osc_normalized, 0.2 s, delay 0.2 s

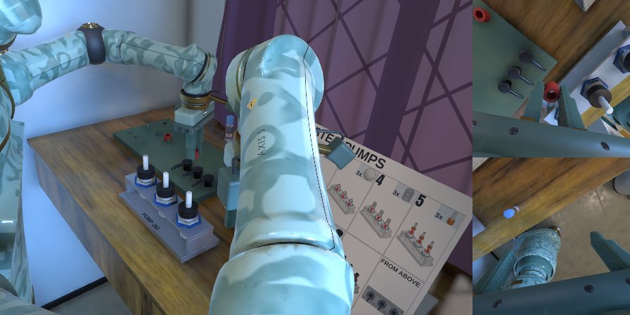R 441 -234 283, 0 0 -100, 0 -100 0, 110. L 523 242 146, 1 0 -100, -71 -70 -1, 22. Base. Camera 259 -546 614, 37 78 -50, 92 -39 8

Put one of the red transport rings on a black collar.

[0.000, 0.000, 0.000, 0.000, 0.000, 0.000, -1.00, -0.116, -0.277, 0.048, 0.001, 0.009, 0.431, 1.00, 0.000, 0.000, 0.000]
